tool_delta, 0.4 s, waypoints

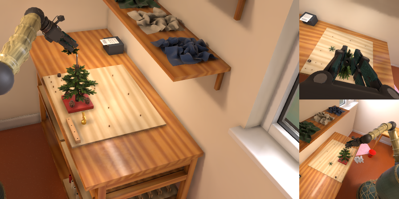R -282 886 1535, 63 71 31, 44 0 -90, 22. Camera 2084, 7 61 79, 99 -12 0

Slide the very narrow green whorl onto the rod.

R515511523500500501478
